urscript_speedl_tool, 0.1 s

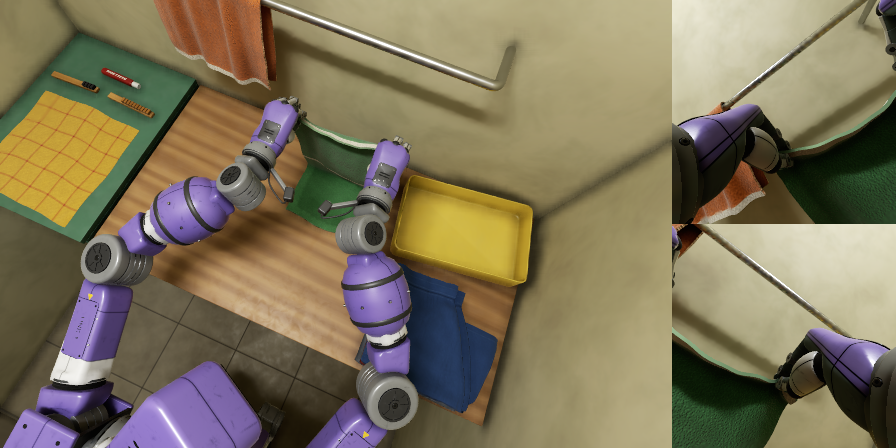R 145 651 396, 29 65 70, 26 -76 60, 0, tips 15 41 124, 22 49 125, 4 48 126, -12 47 122. L -44 659 476, 29 65 70, -25 76 -60, 0, tips 15 -38 125, 22 -50 126, 5 -51 126, -12 -47 122. Base. Camera 987, 5 94 33, 100 -5 0

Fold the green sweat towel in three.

speedl(in_tool([0.002, -0.079, -0.003, 0.07, -0.01, -0.01]), a=5) # right
rq_move(255) # right
set_thumb([0.000, 0.000, 0.000]) # right
set_index([0.000, 0.000, 0.000]) # right
set_middle([0.000, 0.000, 0.000]) # right
set_ring([0.000, 0.000, 0.000]) # right
speedl(in_tool([-0.001, 0.073, -0.002, -0.05, 0.02, -0.02]), a=5) # left
rq_move(254) # left
set_thumb([0.000, 0.000, 0.000]) # left
set_index([0.000, 0.000, 0.000]) # left
set_middle([0.000, 0.000, 0.000]) # left
set_ring([0.000, 0.000, 0.000]) # left
set_base([0.000, 0.000, 0.00])
